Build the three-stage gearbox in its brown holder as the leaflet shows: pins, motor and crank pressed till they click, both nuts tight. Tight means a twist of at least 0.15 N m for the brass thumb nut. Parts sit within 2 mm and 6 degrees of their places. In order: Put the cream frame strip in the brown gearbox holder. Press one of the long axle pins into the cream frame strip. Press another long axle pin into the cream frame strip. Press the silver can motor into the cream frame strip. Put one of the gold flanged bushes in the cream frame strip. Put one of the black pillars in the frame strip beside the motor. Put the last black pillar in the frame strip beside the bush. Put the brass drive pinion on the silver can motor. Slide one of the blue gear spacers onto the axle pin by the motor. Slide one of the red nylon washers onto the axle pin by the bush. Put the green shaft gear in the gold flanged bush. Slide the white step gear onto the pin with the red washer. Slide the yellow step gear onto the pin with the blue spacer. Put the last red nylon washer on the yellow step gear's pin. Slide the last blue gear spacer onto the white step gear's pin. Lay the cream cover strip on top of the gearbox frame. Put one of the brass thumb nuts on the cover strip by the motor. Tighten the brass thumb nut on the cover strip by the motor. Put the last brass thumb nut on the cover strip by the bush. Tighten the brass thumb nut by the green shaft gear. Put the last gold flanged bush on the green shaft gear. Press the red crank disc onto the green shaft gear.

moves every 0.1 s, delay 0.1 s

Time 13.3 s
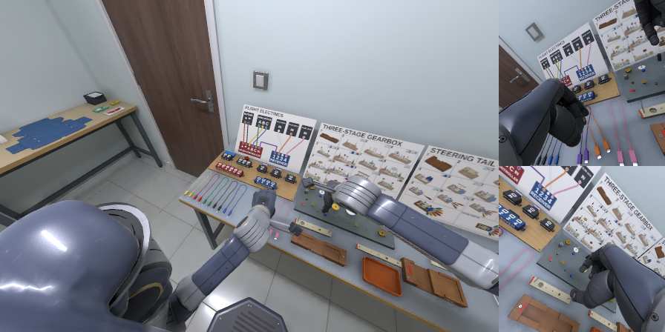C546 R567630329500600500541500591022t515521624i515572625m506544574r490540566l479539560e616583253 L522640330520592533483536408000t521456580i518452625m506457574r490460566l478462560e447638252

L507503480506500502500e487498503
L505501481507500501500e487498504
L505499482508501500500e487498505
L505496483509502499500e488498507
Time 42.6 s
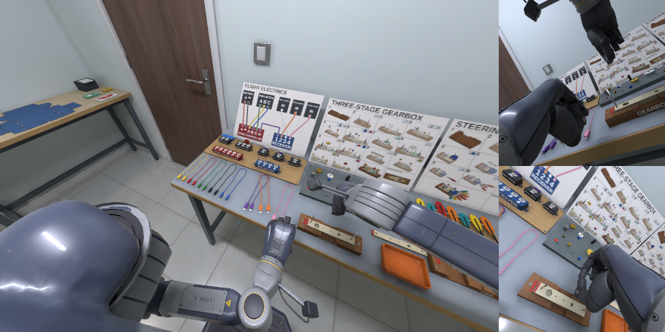C546 R564616314502600503544496590000t517539606i520551607m506544568r490542560l479541555e619578250 L533629307539565566481575437000t521456580i518452625m506457574r490460566l478462560e431634266

R495519491e501508496
R498522496
R499519499
R499513500
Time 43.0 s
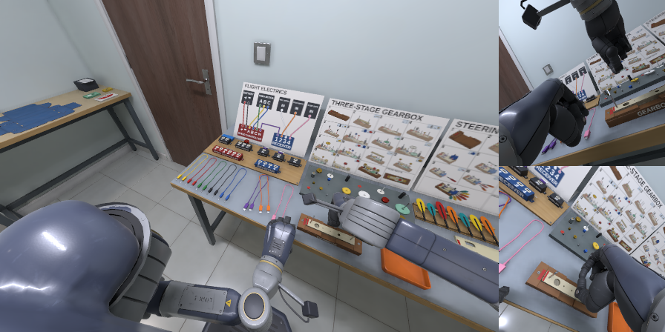C546 R563624312502600503544497590000t517539606i520551607m506544568r490542560l479541555e619582249 L533629307539565566481575437000t521456580i518452625m506457574r490460566l478462560e431634266

R499506500
R499501499
hold
hold
R503500506t500501499i500500499m500500501r500500501
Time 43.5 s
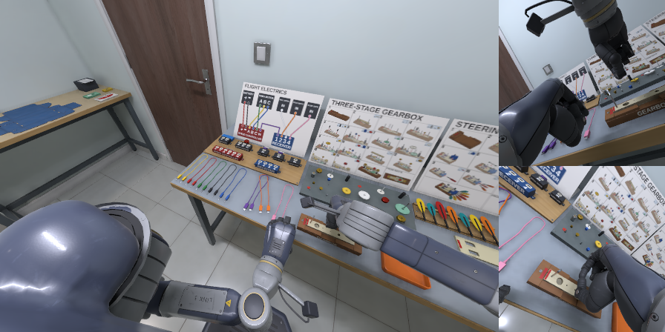C546 R563626312502600503544497590000t517539606i520551607m506544568r490542560l479541555e618583249 L533629307539565566481575437000t521456580i518452625m506457574r490460566l478462560e431634266

R507500515t500498500i499504500m500500502r500500502l500500502
R511500523t500494500i498510500m500500505r499500503
R514500530t500493501i498510500m500500505r499500503e499495505
R517500537m500499504l500500502e498493508
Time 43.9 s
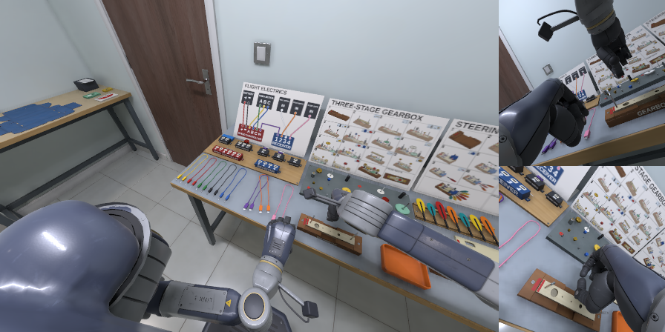C546 R566626320502600502544497590000t517536606i519557607m507544571r490542562l479540556e618583249 L533629307539565566481575437000t521456580i518452625m506457574r490460566l478462560e431634266

R520500543m500500502r500500502e495494512
R521501545e493497514
R521501546l500499501e491498516
R521501546r500499501e489497518
